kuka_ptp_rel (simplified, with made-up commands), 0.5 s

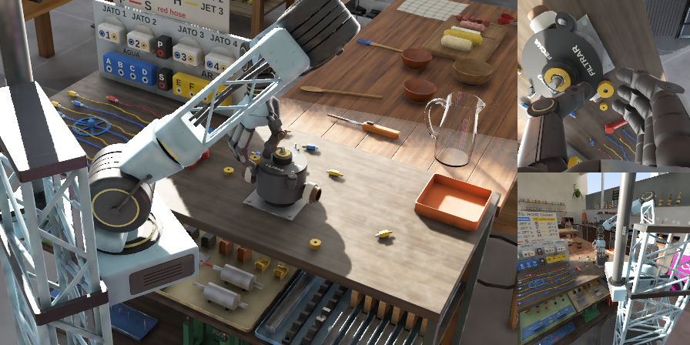R joints 29 46 73 125 -58 55 -98, 512 237 973, 0 0 -100, -100 4 0, 41, tips 0 -31 176, 30 27 177, 0 33 178, -30 27 177. Torso joints 518. Base. Camera -321 -1158 2010, 43 71 -56, 87 -50 4

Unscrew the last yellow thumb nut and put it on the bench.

PTP_REL {A1 -2.31, A2 -8.42, A3 -5.46, A4 -0.25, A5 9.54, A6 -5.23, A7 34.96}
GRIP(38.9)
SET_index({index_x 0.0, index_y 1.1, index_z 0.9})
SET_middle({middle_x 0.0, middle_y -2.1, middle_z 0.0})
